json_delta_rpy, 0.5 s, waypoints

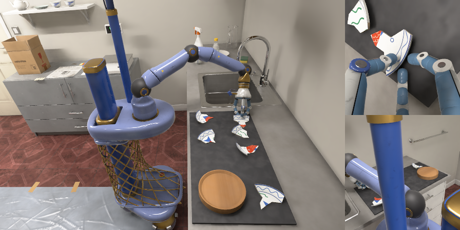R 622 1 32, -9 -54 -84, 14 82 -55, 21, tips 0 -18 146, 16 9 146, -16 9 146. Base. Camera 324 -1027 767, -8 82 -57, 100 5 -7

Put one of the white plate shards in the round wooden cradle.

{"arm": {"position": {"x": -0.6, "y": -2.3, "z": -0.7}, "rotation": {"roll": 0.0, "pitch": 0.0, "yaw": 0.1}, "grip": 0.00, "thumb": {"thumb_x": 0.0, "thumb_y": 8.6, "thumb_z": 0.5}, "index": {"index_x": -8.0, "index_y": -4.4, "index_z": 0.6}, "middle": {"middle_x": 6.9, "middle_y": -4.4, "middle_z": 0.7}}, "base": {"forward": 0.1, "left": 0.2, "turn_left": 0.0}}
